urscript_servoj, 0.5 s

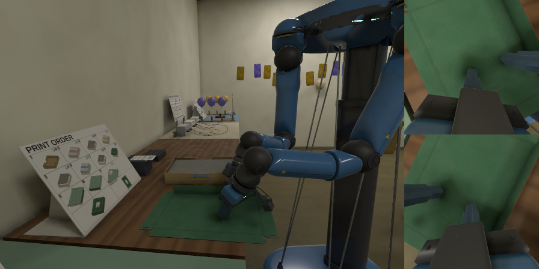R joints -18 -3 111 -11 -79 22, 504 -122 19, 50 -4 -87, -8 -100 0, 0. L joints -19 21 79 25 -82 -56, 567 -50 19, 15 -49 -86, -96 -26 -2, 0. Torso joints 604. Base. Camera 941 463 395, -51 -84 -19, -85 52 -4
servoj([-0.3153, -0.0599, 1.9307, -0.1988, -1.3853, 0.3878]) # right
rq_move(255) # right
servoj([-0.3332, 0.3609, 1.3871, 0.4277, -1.4304, -0.9687]) # left
rq_move(255) # left
set_torso([0.604])
set_base([0.000, 0.000, 0.0000])

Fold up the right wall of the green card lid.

servoj([-0.3153, -0.0605, 1.9081, -0.1988, -1.3652, 0.3889]) # right
servoj([-0.3027, 0.3593, 1.4017, 0.4614, -1.4706, -1.0074]) # left
set_torso([0.603])
set_base([0.000, 0.000, 0.0002])
